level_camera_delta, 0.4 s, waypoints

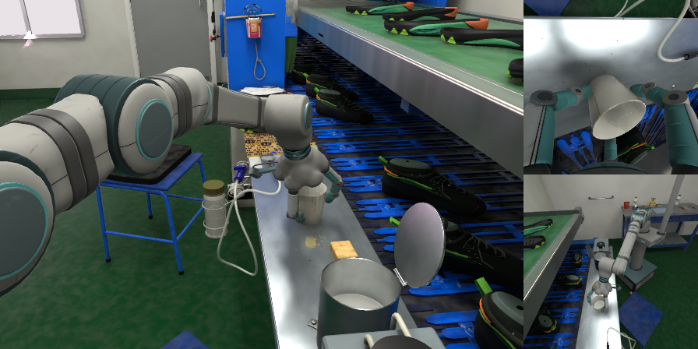R 108 509 895, 20 90 38, 41 -43 80, 78, tips 0 -48 178, 43 24 178, -42 24 178. Camera 559, 0 44 90, 100 1 0

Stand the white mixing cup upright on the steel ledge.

R500499500500500500499t500498500i501501500m499501500
